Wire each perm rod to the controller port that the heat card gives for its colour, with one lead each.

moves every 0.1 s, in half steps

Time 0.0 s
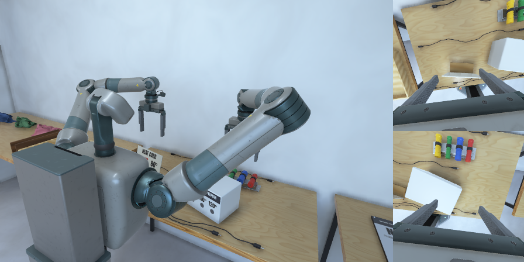C519 R554608477500600500589500455128e559532393 L443607537500600500589500455128e359554543

R499498498 L499498498
R499496498 L499496498
R499490498e501492506 L497490499e501494502
R496482498e500484504 L497482499e501486502
R496472498e500472504 L496472498e501476502
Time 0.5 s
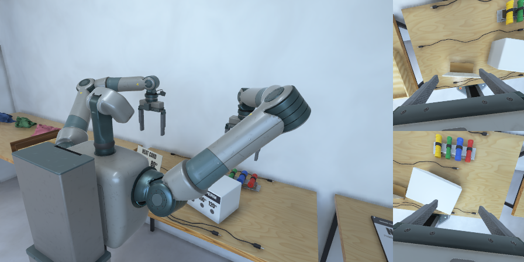C519 R554607477500600500589500455128e559531393 L443606537500600500589500455128e359552543

R496462498e500464504 L498464497e501466502
R497454499e501454506 L498454497e501456502
R499444498e501448506 L499444498e503448501
R499436498e499444506 L497436499e503444501
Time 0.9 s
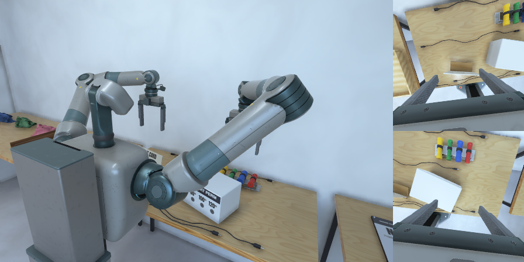C519 R554599477500600500589500455128e559524393 L443598537500600500589500455128e359546543

R499432498e498442504 L497432499e504444500
R497436499e499444506 L497436499e503446501
R497440499e499444506 L499442498e503446501
R497444499e501446506 L499446498e503448501
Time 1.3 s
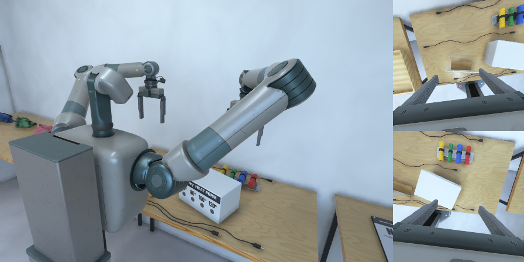C519 R554590477500600500589500455128e558515392 L443589537500600500589500455128e359536543

R499444498e500446504 L499446498e503448501
R499444498e500446504 L496444498e501448502
R498446497e500446504 L496444498e501448502
R496444498e501446506 L496444498e501448502
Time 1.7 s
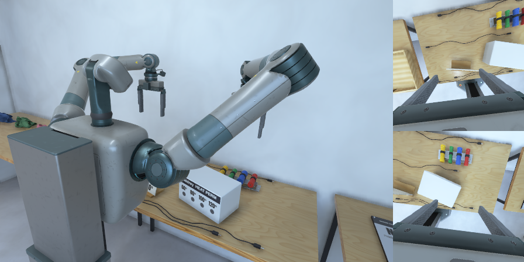C519 R554580477500600500589500455128e558506392 L443579537500600500589500455128e359527543

R496444498e501446506 L497446499e502448503
R497442499e501444506 L499444498e504448502
R497440499e500444507 L499440498e504446502
R497442499e500444507 L499442498e503446501
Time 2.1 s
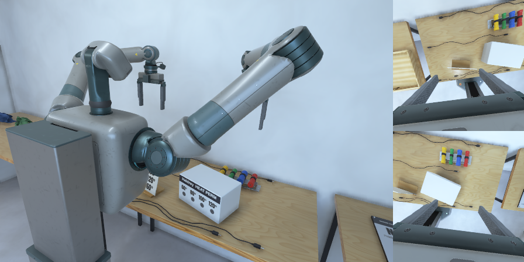C519 R554572477500600500589500455128e558497392 L443571537500600500589500455128e359518543

R498444497e501446506 L496444498e501448502
R498442497e500444504 L496444498e501448502
R499444498e501444506 L496444498e501448502
R497442499e500444507 L499442498e503446501
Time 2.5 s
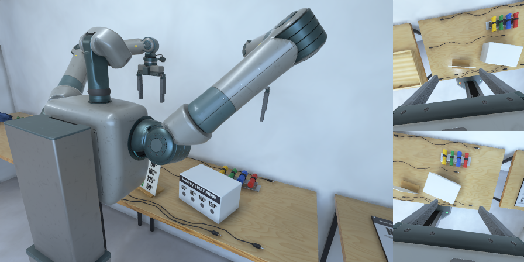C519 R554561477500600500589500455128e558487392 L443560537500600500589500455128e359509543

R497444499e500446507 L499444498e503448501
R497446499e501448506 L499446498e503450501
R498446497e501448506 L497446499e503450501
R498446497e501448506 L496448498e502450503
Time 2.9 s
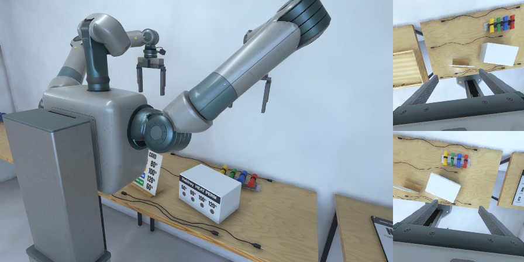C519 R554553477500600500589500455128e558479392 L443551537500600500589500455128e359500543

R498446497e501446506 L496446498e502448503
R497442499e501444506 L496444498e502446503
R497440499e500442507 L499440498e503444501
R497440499e500444507 L499440498e503446501
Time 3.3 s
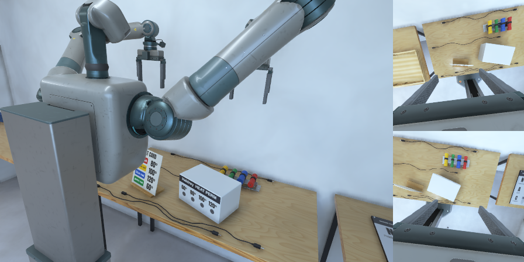C519 R554543477500600500589500455128e558469392 L443542537500600500589500455128e359491543

R496446498e500446507 L499446498e504448502
R498446497e501446506 L496446498e502450503
R498444497e501444506 L496444498e501446502
R499442498e501444506 L496442498e501446502
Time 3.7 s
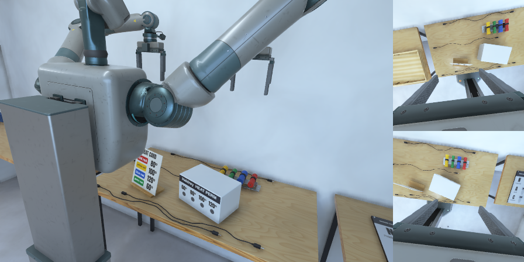C519 R554535477500600500589500455128e558460392 L443533537500600500589500455128e359482543

R496444498e501446506 L496446498e503446501
R496452498e503448508 L496452498e502452503
R496462498e503456508 L497462499e502460503
R497472499e503468508 L499472498e502472503
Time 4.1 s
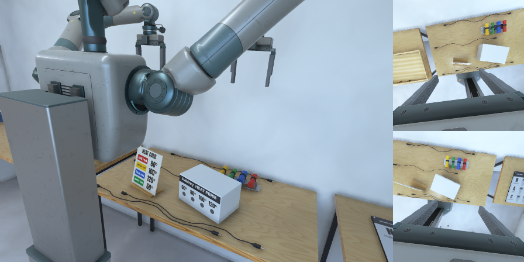C519 R554527477500600500589500455128e559452392 L443526537500600500589500455128e359473543

Re503482508 L499484498e504484502
hold
hold
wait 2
R498496497
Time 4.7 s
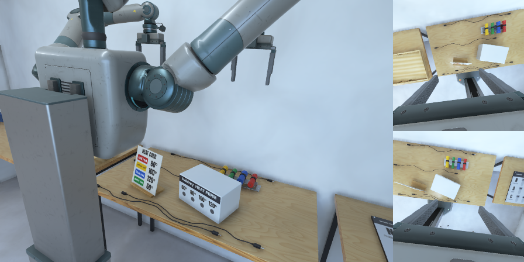C519 R554526478500600500589500455128e559449393 L443525537500600500589500455128e359471543

R501496497502500499500
R504496500504498500500
R511498503508496497500
R517498504511494495500e503504486
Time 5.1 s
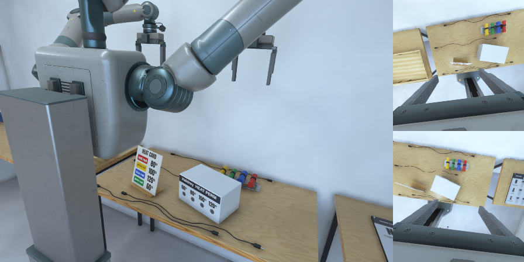C519 R555526478500600502590501456128e559450391 L443525537500600500589500455128e359471543

R525498506516494495500e503504479
R530496507517492494500e504508472
R536494508522490493500e507514465
R540494511525488491500e510518459
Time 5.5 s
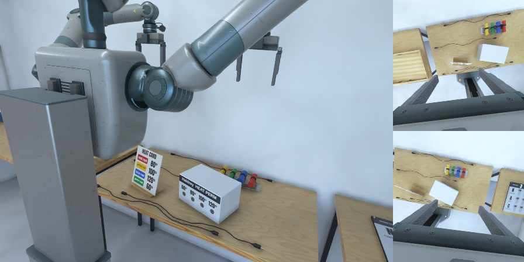C519 R560526479503599511592502460128e560452386 L443525537500600500589500455128e359471543

R543492513529486489500e511520453
R549492514532482487500e513524449
R553490517533480484500e513530445
R552486519536478482500e515536441
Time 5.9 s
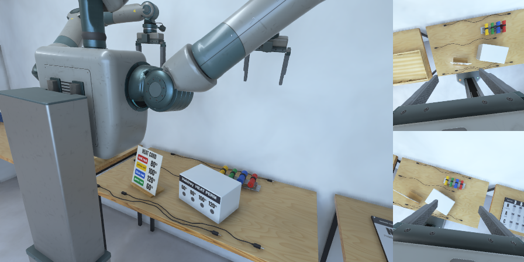C519 R568525482507596528595502469128e562455377 L443525537500600500589500455128e359471543

R552484519539476480500e516542438
R550478523542474476500e516546436
R548474524544472473500e516552436
R545470526545470470500e518558437
